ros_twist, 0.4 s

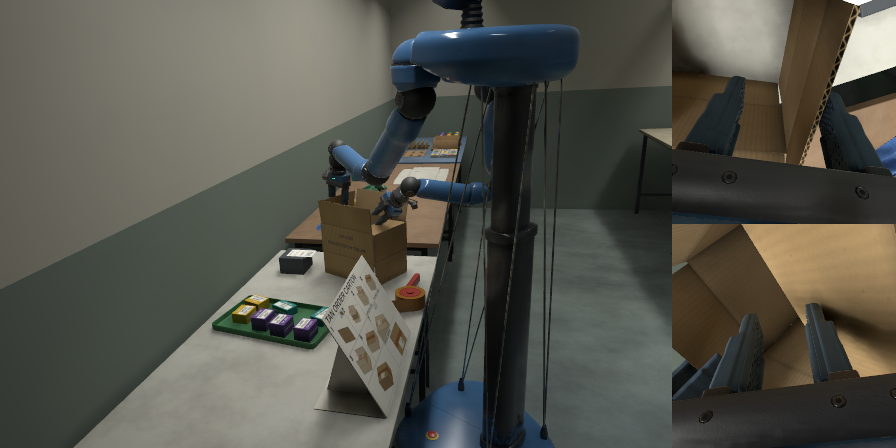R 461 -31 247, 75 0 -66, -62 35 -70, 36. L 634 10 297, 7 0 -100, 100 0 7, 61. Base. Camera -817 1428 850, 69 -66 -30, -71 -71 -7

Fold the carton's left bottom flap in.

right_twist: {linear: {x: 0.000, y: 0.000, z: 0.000}, angular: {x: 0.00, y: 0.00, z: 0.00}}
right_gripper: {position: 0.036}
left_twist: {linear: {x: -0.084, y: 0.001, z: 0.006}, angular: {x: 0.00, y: 0.15, z: 0.02}}
left_gripper: {position: 0.094}
cmd_vel: {linear: {x: 0.000, y: 0.000}, angular: {z: 0.000}}
